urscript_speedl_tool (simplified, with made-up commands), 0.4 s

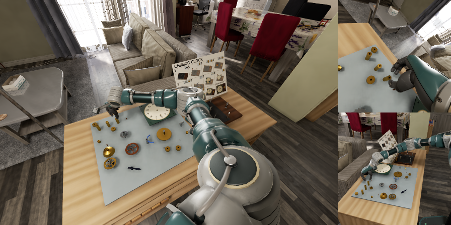R -316 572 504, 1 100 0, -74 1 67, 23, tips 15 28 124, 24 67 125, 7 67 125, -10 40 66, -21 39 59. Base. Head -49 47. Camera 649, 0 73 68, 100 0 0

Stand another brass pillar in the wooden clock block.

speedl(in_tool([0.000, 0.001, 0.065, 0.00, 0.00, 0.00]), a=5)
rq_move(220)
set_thumb([0.000, 0.002, -0.001])
set_index([0.000, -0.006, -0.001])
set_middle([0.000, -0.007, 0.000])
set_ring([0.000, 0.000, -0.003])
set_little([0.001, -0.001, -0.004])
set_base([0.000, 0.000, 0.000])
set_head([0.00, 0.00])
